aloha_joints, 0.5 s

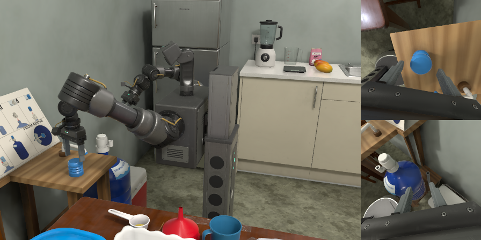R joints 108 67 -94 126 -51 7 -79, 506 -250 852, 40 58 -71, 83 -56 0, 41. L joints 144 47 -129 127 -73 30 -129, 411 344 862, 0 0 -100, 94 -35 0, 80. Torso joints 485. Base. Camera -359 1429 1458, 28 -90 -33, -96 -29 1
[2.520, 0.825, -2.258, 2.209, -1.275, 0.518, -2.250, 0.73, 1.877, 1.161, -1.639, 2.194, -0.884, 0.125, -1.382, 0.37, 0.485, 0.000, 0.000, 0.000]

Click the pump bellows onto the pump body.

[2.481, 0.832, -2.267, 2.226, -1.251, 0.471, -2.233, 0.73, 1.875, 1.160, -1.640, 2.193, -0.883, 0.124, -1.383, 0.37, 0.486, 0.000, 0.000, 0.000]
